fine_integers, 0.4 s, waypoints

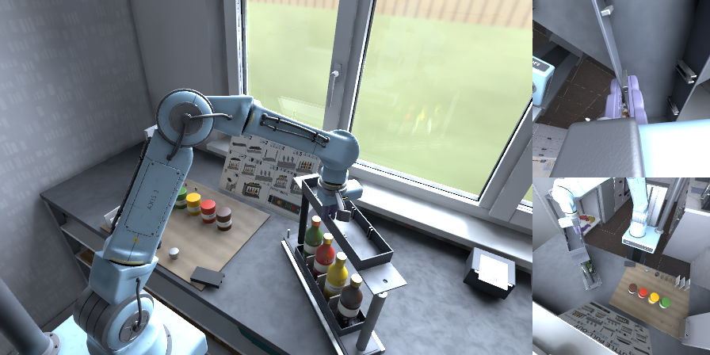R 502 -257 343, 0 0 -100, 78 -62 0, 8. Base. Camera -81 -439 886, 69 43 -58, 54 -84 1
50198,-25684,34347,-28279,-13629,-15,842,0,0,0

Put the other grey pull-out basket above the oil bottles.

50172,-25657,34070,-28325,-13655,-57,0,-4,-9,1
